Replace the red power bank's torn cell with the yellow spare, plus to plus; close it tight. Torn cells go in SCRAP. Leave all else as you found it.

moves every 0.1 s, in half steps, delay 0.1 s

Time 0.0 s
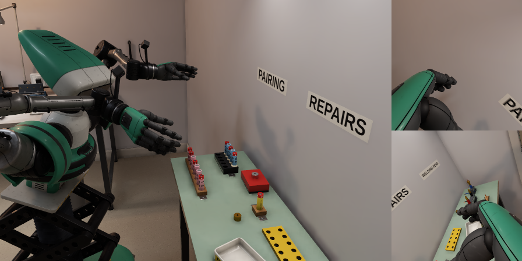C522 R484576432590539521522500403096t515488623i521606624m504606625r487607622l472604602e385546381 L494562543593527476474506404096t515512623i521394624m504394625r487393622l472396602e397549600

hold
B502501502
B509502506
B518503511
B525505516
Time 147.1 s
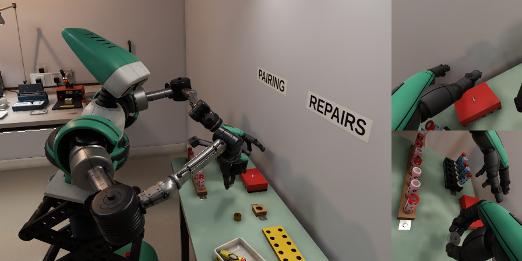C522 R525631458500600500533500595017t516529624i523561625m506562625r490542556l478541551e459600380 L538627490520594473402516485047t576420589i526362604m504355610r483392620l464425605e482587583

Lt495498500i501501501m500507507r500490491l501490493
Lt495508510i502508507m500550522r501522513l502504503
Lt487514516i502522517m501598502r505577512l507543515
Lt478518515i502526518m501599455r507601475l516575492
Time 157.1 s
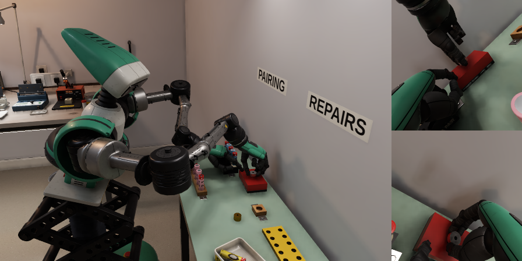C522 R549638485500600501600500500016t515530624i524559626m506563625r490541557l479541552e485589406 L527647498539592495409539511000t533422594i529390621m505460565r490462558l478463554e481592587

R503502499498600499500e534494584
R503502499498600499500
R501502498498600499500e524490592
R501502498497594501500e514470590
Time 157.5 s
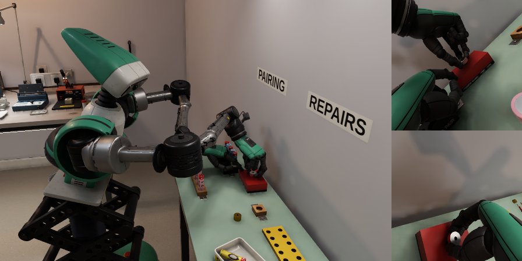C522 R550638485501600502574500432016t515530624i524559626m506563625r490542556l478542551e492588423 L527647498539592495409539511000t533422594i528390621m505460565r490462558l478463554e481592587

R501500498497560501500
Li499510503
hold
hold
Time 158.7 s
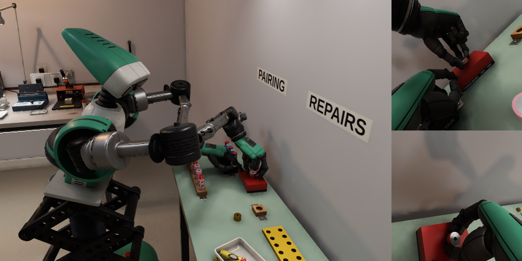C522 R549638485500600500590500457023t515527625i524563626m506567625r490541556l478542551e490580422 L527647498539592495409539511000t533422594i529390621m505460565r490462558l478463554e481592587

R500502500501392503500t500498500m500502500r500499506l500499504e465520418
R500502500501394503500i499503500r500499505
R500498500501400503500l501499506e473522450
R500498500502406501500r500500502
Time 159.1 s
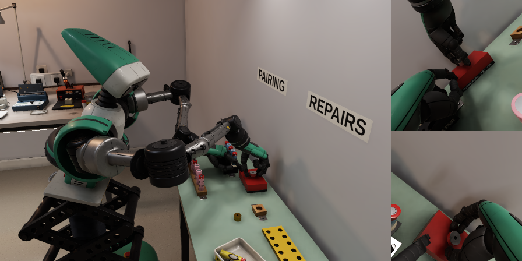C522 R549638485499600499594501534031t515524625i524570626m506570625r490540562l478540555e483583405 L527647498539592495409539511000t533422594i529390621m505460565r490462558l478463554e481592587

R500500500504408502500r500500502l501499504
R500500500503410503500r500500502l500500502
R500498500501408503500r500500502
R499498502501400503500r500500502e530550543 Li499509503
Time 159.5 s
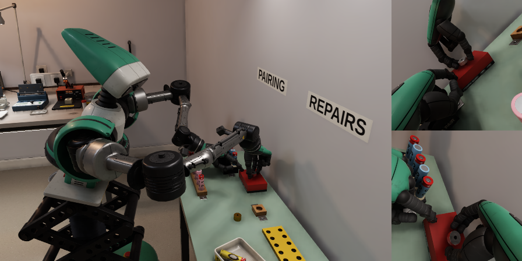C522 R549638485500600499551501586031t515524625i523570626m506569625r490540564l479539559e481590401 L527647498539592495409539511000t533422594i529390621m505460565r490462558l478463554e481592587

R500498500501394503500
R501500498502392501500
R500500500502404501500
R497500501502446501500
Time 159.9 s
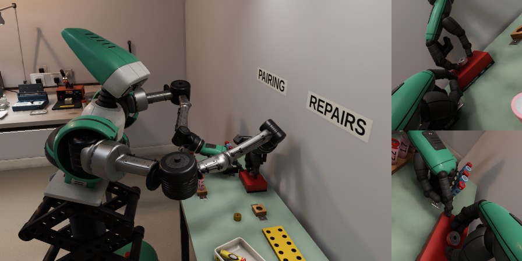C522 R549638484500600500477500597031t515524625i523570626m506569625r490540566l478539559e489598414 L527647498539592495409539511000t533422594i529390621m505460565r490462558l478463554e481592587

R500500500500484500500
R501500498498498499500
hold
hold
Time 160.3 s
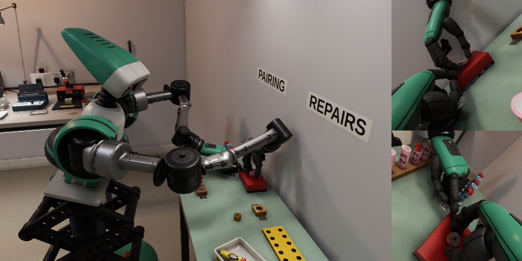C522 R549638484500600501462499593031t515524625i523570626m506569625r490540566l478539559e491598421 L527647498539592495409539511000t533422594i529390621m505460565r490462558l478463554e481592587

hold
R503502499
hold
hold
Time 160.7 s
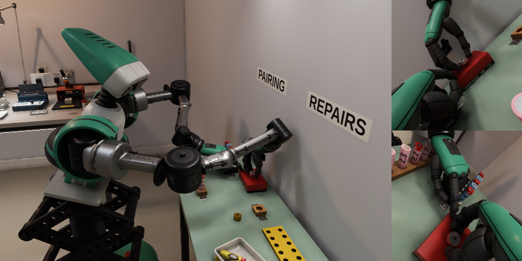C522 R549638484500600500463500593031t515524625i523570626m506569625r490540566l478539559e492598421 L527647498539592495409539511000t533422594i529390621m505460565r490462558l478463554e481592587

hold
Rt500505500i500496500m500496500
Rt500506500i500495500m500495500
R500498500500502500500t500506500i500495500m500495500
Rt500505500i500494500m500495500
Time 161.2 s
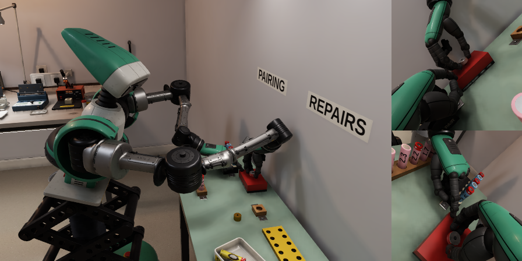C522 R549638484500600500463500593023t515528625i523566626m506566625r490540566l478539559e492598421 L527647498539592495409539511000t533422594i529390621m505460565r490462558l478463554e481592587

R499500502500504500500t500500499i500494500m500495500
R499500502500506500500i500494500m500498500
R500500500500508500500t501507498i500499499m500499499
R501500498500518500500t502514497i500498498m500498498r500500498l501500498e493494480
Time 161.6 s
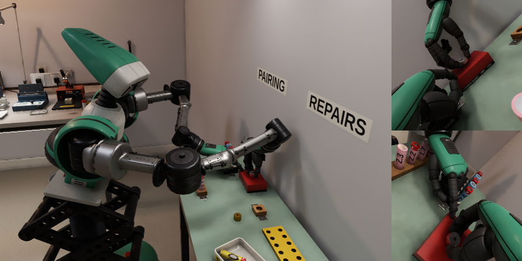C522 R549638485500600500466500594020t514527624i524561626m506562626r490540566l478539559e491598420 L527647498539592495409539511000t533422594i529390621m505460565r490462558l478463554e481592587

R503502499498550499500t502515497i499498498m500497498r500500497
R501502503498582499500t502512497i499495498m500496498l501500497
R499504502501596498500r500500497e462488424
R501504503501598498500t502512497i499494499m500495499r500500497l500500498
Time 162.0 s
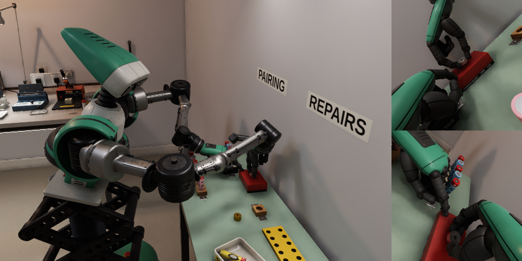C522 R550638484500600499510501599017t514531624i524563625m506563625r490540563l479539557e487597410 L527647498539592495409539511000t533422594i528390621m505460565r490462558l478463554e481592587

R501504503501596498500t502513496i499493498l500500498
R501504503501596498500t502515496m500494498r500500497l500500498
R504504502501596498500l500501498
R504504502501596498500r500501497l500501498e507472514
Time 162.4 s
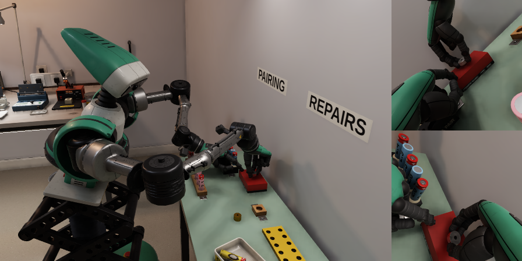C522 R549638485500600500573500569017t514530624i524562625m506562625r490540560l479540554e481592400 L527647498539592495409539511000t533422594i529390621m505460565r490462558l478463554e481592587

R504504502499596497500l500501498
R504502500498598499500
R504502500498600499500t504516496r500501499l500501498e534482564
R504502500499602497500
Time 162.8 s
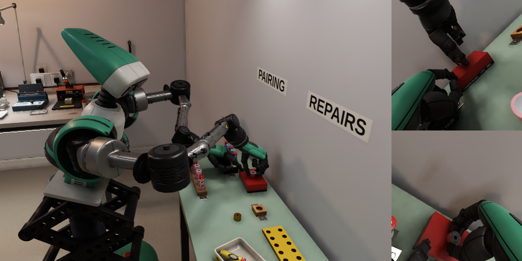C522 R549638485500600501600500504016t514530624i524561625m506562625r490541557l478541552e484587406 L527647498539592495409539511000t533422594i529390621m505460565r490462558l478463554e481592587

R504502500499600497500e536490586
R504502502498600499500r499501499
R504502502497600501500e527502596
R504502502497598501500e516484596
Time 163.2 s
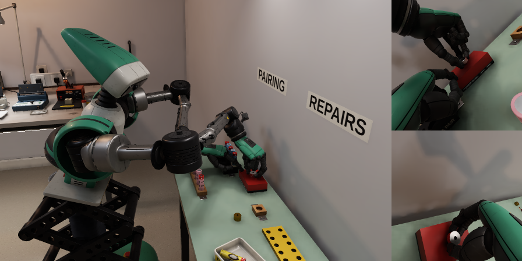C522 R550639485500600502576501435016t514530624i524561625m506562625r490542557l478542551e491585422 L527647498539592495409539511000t533422594i529390621m505460565r490462558l478463554e481592587

R502502501498566499500
R502500501498528499500
Re501494513
Rt505515495i498493498r500501499
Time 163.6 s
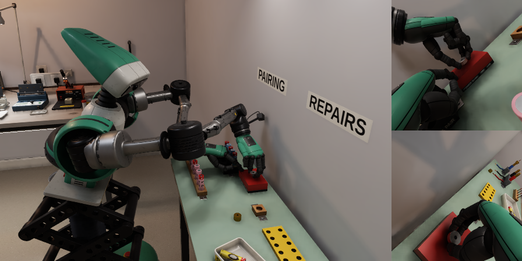C522 R550639485501600501545500411016t513531624i524562625m506563625r490542556l478542551e494583435 L527647498539592495409539511000t533422594i529390621m505460565r490462558l478463554e481592587

hold
Rt505513496i499494498m500494498
R503500499499496502500t502505499i500497499m500498499
R503500499499488502500t499500500i501500500m500501500r500499500e498488495
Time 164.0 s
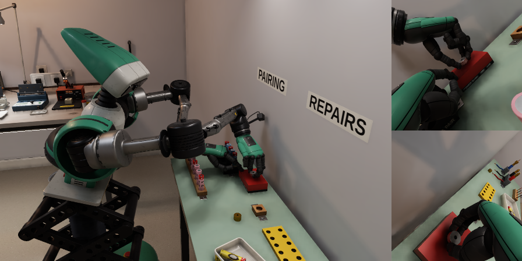C522 R550639485501600501546500411017t514531624i524562625m506563625r490543556l478542551e493582435 L527647498539592495409539511000t533422594i529390621m505460565r490462558l478463554e481592587

R503498499499476502500t499499500i500501500e494476484
R502498501497462501500t499499500i500502500m500502500
R502498501499436502500t500498500i500503500m500502500
R500500500499410502500t500496500i500505500m500504500r500500501
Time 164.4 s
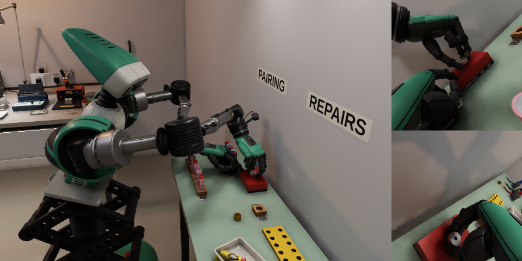C522 R550639485500600500566500425021t514528625i524563625m506565625r490542556l478542551e492579432 L527647498539592495409539511000t533422594i529390621m505460565r490462558l478463554e481592587

R499500497499396502500t501495500i500505500m500504500r500500503l500499501
R501500498499394502500r500499503l501498505 Li499509502
R501500498501394503500t501499500r500499507l500499504e467516419
R500500500500394504500i499501500r500500504l501499506
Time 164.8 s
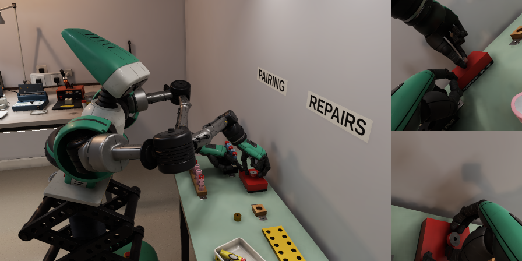C522 R550638485500600500600500491030t514523625i524569625m506569625r490541559l478540554e487580413 L527647498539592495409539511000t533422594i529390621m505460565r490462558l478463554e481592587

R500500500501398503500r500500503e472518447 Li499510503
R500500500502404501500r500500502l501499504 Li499509503
R498500499502410501500r500500502l500500502
R501500498501410503500r500500502 Li499510503
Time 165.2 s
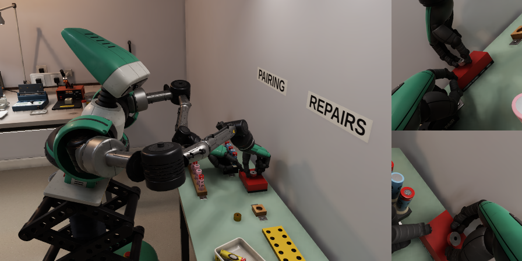C522 R549638485500600500579500561030t515524625i523569625m506569625r490541564l479539559e481584402 L527647498539592495409539511000t533422594i529390621m505460565r490462558l478463554e481592587

R503498499501408503500r500500502
R500498500501402503500e528556536
R498498499501396503500r500499501
R499500497501394503500 Li499511504
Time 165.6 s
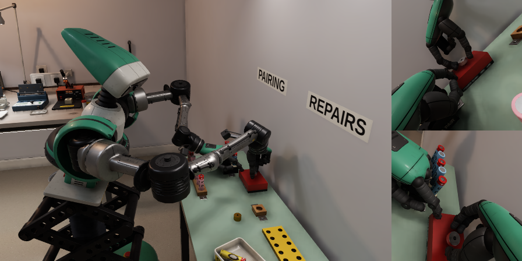C522 R550638485500600499521501598030t515524625i523569625m506569625r490541566l478539559e484593404 L527647498539592495409539511000t533422594i529390621m505460565r490462558l478463554e481592587

R500498500502400501500
R499500502502436501500 Li499510504
hold
hold
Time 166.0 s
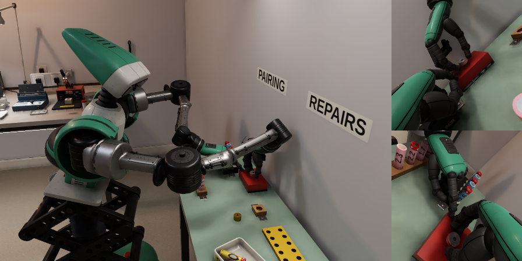C522 R550638485500600501464499593030t515524625i523569625m506569625r490540566l478539559e491598420 L527647498539592495409539511000t533422594i529391622m505460565r490462558l478463554e481592587

R501500498498500499500 Li499509503
R500500500t500504500i500498500m500497500 Li499508502
Rt500506500i500496500m500495500
hold
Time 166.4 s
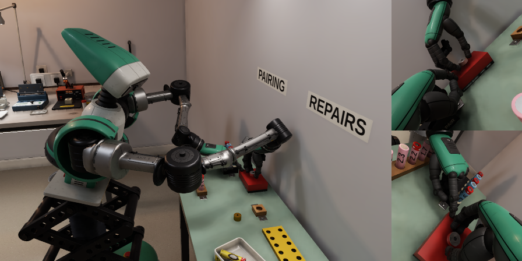C522 R549638485500600500464500593027t515526625i523568625m506568625r490540566l478539559e492597420 L527647498539592495409539511000t533422594i529391622m505460565r490462558l478463554e481592587

R501500498500502500500t500501500i500496500m500495500
R500500500500504500500i500496500m500495500
R500500500500504500500i500496500m500495500
R500500500500504500500i500496501m500501500
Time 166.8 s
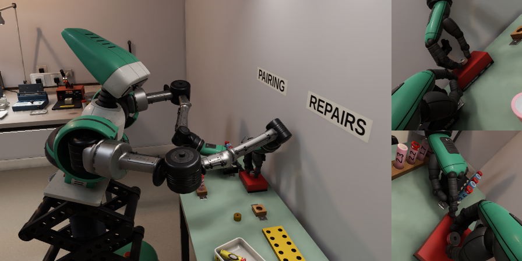C522 R550638485500600500466500594021t515527625i523563625m506562626r490540566l478539559e491597420 L527647498539592495409539511000t533422594i529390621m505460565r490462558l478463554e481592587

R500500500500508500500i500496500
R501500498500518500500i500495500e493494480
R503502499498550499500t501505499i500497499m500497499
R504502502498582499500t501510498i499496499m500495499r500500498l501500499
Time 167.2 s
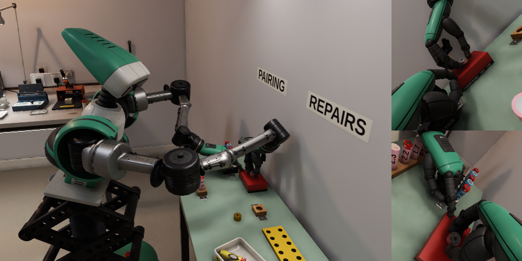C522 R550638485500600500477500597020t515527625i524561626m506564626r490540566l478539559e490597417 L527647498539592495409539511000t533422594i529390621m505460565r490462558l478463554e481592587

R502504501501596498500t501514496i499494497m500493497r500500497l501500497e464486426
R503504499501598498500t501515496i498492497m499492497
R503504499501596498500r500500497
R502504501501594498500r500500497l500500498
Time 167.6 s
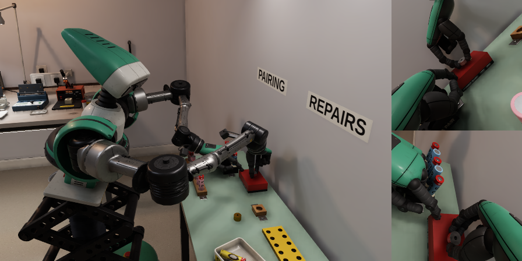C522 R550638485500600500545500589016t515530624i524560625m506562625r490540563l479539557e483594403 L527647498539592495409539511000t533422594i529390621m505460565r490462558l478463554e481592587

R503502499501594498500l500500498
R504502500499594497500i499493498r500500497l500501498e505468513
R504502500499596497500
R505502498501598498500r500501497l500501498
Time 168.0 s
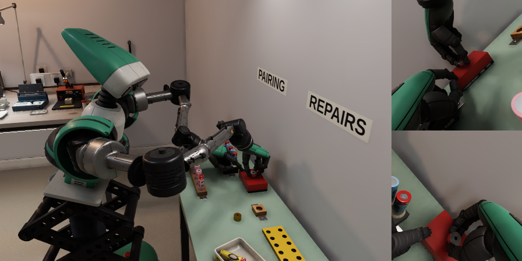C522 R549638485500600500592500540016t515529624i524559625m506562625r490540560l479540554e482588402 L527647498539592495409539511000t533422594i529390621m505460565r490462558l478463554e481592587

R505500498501600498500e531482561
R503500499499600497500
R503500499498598499500r500501498l500501498e532488580
R503500499500598500500
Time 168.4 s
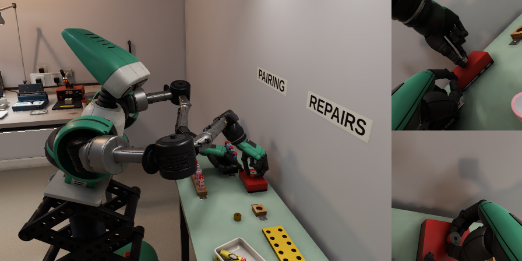C522 R550639485501600501595500468016t514529624i524559625m506562625r490541558l478541553e488584413 L527647498539592495409539511000t533422594i529390621m505460565r490462558l478463554e481592587

R500500500498598499500 Li498509503
R500502500498596499500i499494498r499502499e517494589
R500500500500564500500
R499500502500526500500 Li499509503
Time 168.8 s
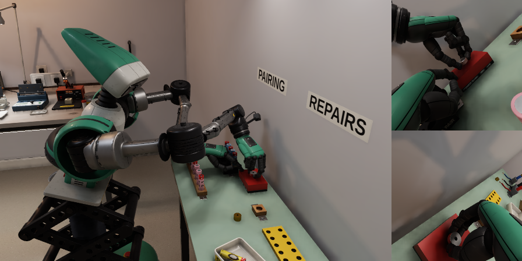C522 R550639485501600500552500414016t514529624i524559625m506562625r490542556l478542551e493583432 L527647498539592495409539511000t533422594i528390621m505460565r490462558l478463554e481592587

Rt502510498i499496499m500494498
hold
hold
Ri499495498
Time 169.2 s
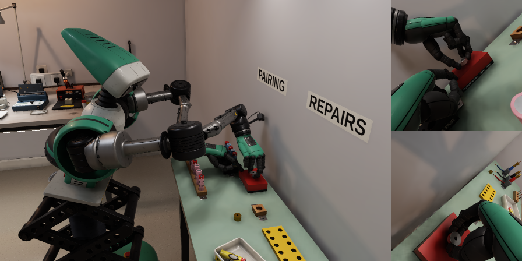C522 R550639485500600500547500412016t514530624i524560626m506562626r490543556l478542551e494583435 L527647498539592495409539511000t533422594i528390621m505460565r490462558l478463554e481592587

R500500500500498500500t501506499i499497499m500496499
R500500500500492500500t500501500i500499500m500499500
R500498500500482500500t500499500i500501500m500501500e497490486
R500500500499468502500t500498500i500501500m500502500
R500500500499450502500t500498500i500502500
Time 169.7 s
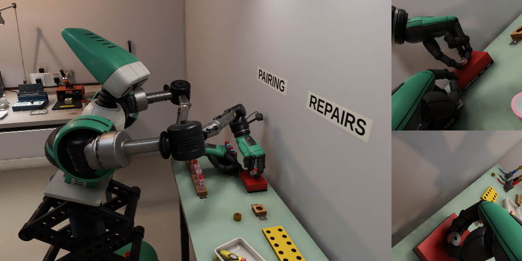C522 R550639485500600500553500415019t514528625i524561626m506563626r490543556l478542551e493582433 L527647498539592495409539511000t533422594i528390621m505460565r490462558l478463554e481592587

R500498500500422500500t500497500i500502500m500503500e483488432
R500500500502402501500t500495499i500509499m500506499r500499502l500499502 Li499509503
R501500498501396503500i500507499m500505499r500499504l501498503
R501502498499394502500t501499500i500505500r501497505l501498506e466508416
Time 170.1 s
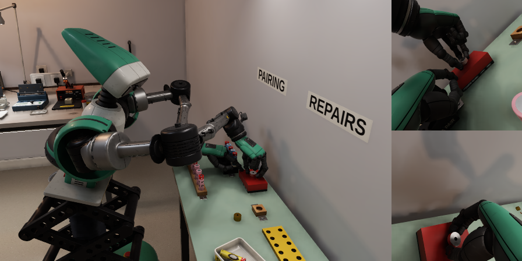C522 R550638485500600500589500455025t514525625i524564626m506567626r490543556l478542551e490581420 L527647498539592495409539511000t533422594i529390621m505460565r490462558l478463554e481592587

R500502500499394502500r500499506l500499503
R499500502501396503500r500500504l500500502
R500500500501402503500r500500504l500500502
R501500498503408503500r500500502e486522472
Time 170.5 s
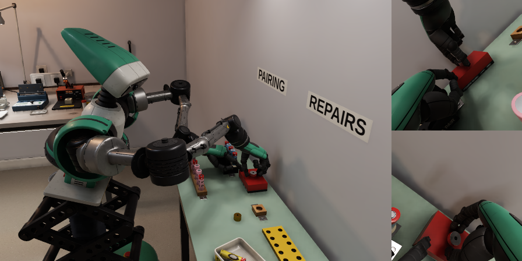C522 R549638486500600499595501532031t515524625i524569626m506570625r490541563l478540556e483584404 L527647498539592495409539511000t533422594i529390622m505460565r490462558l478463554e481592587

R501500498503410503500r500500502 Li500509502
R500498500502410501500l501500502
R500498500501406503500r500500501e522548526
R500498500501400503500
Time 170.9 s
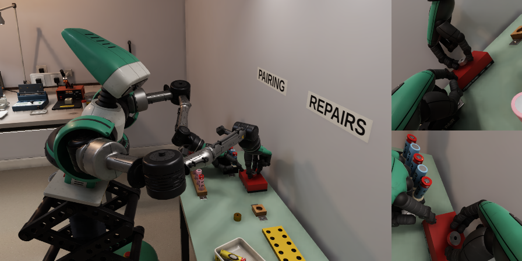C522 R549638485500600499554501584031t515524625i524569626m506570625r490541565l478539558e482590402 L527647498539592495409539511000t533422594i529390621m505460565r490462558l478463554e481592587

R500500500503394503500 Li499509503
R500498500502392501500
R498500499502416501500
R498500499500460500500
